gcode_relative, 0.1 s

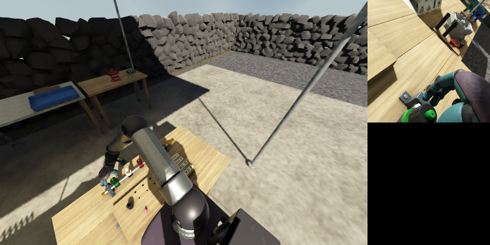R 565 170 70, -1 -1 -100, -22 98 -1, 43, tips 15 18 124, 24 76 125, 6 76 125, -10 40 66, -21 39 60. Base. Camera 1 94 888, 51 -53 -68, -72 -69 0

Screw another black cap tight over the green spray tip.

G91 G1 X0.0 Y0.0 Z0.0 A0.0 B0.2 C10.7 S43.0
